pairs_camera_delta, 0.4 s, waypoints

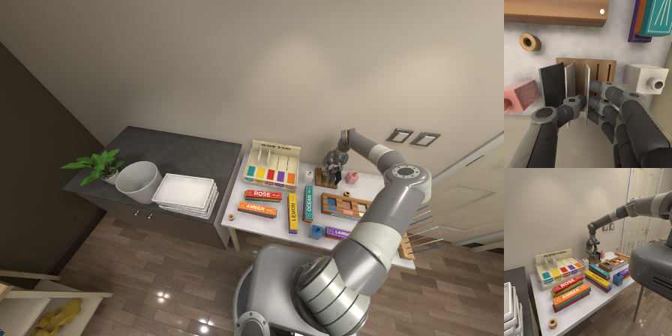R 489 16 1066, 0 61 80, -97 -18 14, 0, tips 0 -13 176, 30 10 178, 0 9 178, -30 10 178. Base. Camera 950, 0 -61 -79

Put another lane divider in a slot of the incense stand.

position x=+0 y=-1 z=-1 rotation rx=+0.0 ry=-0.3 rz=-0.4 grip=+1 thumb thumb_x=+0 thumb_y=+13 thumb_z=-6 index index_x=+0 index_y=-6 index_z=-2 middle middle_x=+0 middle_y=-8 middle_z=-3 ring ring_x=+0 ring_y=-4 ring_z=-2 | base forward=+0 left=+0 turn_left=+0.0
